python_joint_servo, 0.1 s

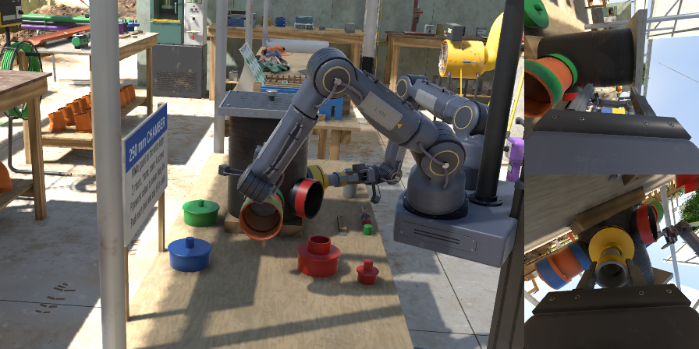R joints 33 72 -12 89 85 86 28, 495 -220 775, 53 85 0, -80 50 34, 50. L joints 36 44 -7 95 72 88 -71, 494 271 956, 45 -89 0, -15 -8 98, 69. Torso joints 495. Base. Camera -329 1644 1420, 49 -82 -30, -85 -53 4
right.servo_j([0.583, 1.253, -0.206, 1.551, 1.478, 1.493, 0.488])
right.gripper.move(0.050)
left.servo_j([0.620, 0.768, -0.124, 1.664, 1.265, 1.532, -1.232])
left.gripper.move(0.069)
torso.move(0.495)
base.move(0.000, 0.000, 0.000)

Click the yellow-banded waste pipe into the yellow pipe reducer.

right.servo_j([0.562, 1.262, -0.185, 1.548, 1.493, 1.478, 0.494])
right.gripper.move(0.041)
left.servo_j([0.622, 0.771, -0.125, 1.658, 1.265, 1.534, -1.230])
base.move(0.000, 0.000, 0.001)
